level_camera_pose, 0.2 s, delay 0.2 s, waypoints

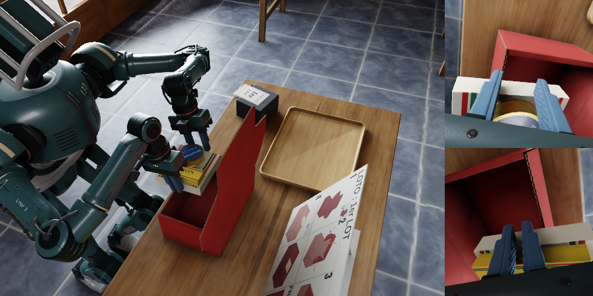R -148 777 621, 24 97 -6, -86 25 45, 9. L -94 777 768, 21 97 -14, 90 -24 -37, 38. Base. Camera 925, -3 71 70, 100 4 0
R463694405524597494414525545009 L477694442521597486590476463038 B500500500

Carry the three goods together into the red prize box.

R464694408526596497414525544010 L475694440520596482589475462038
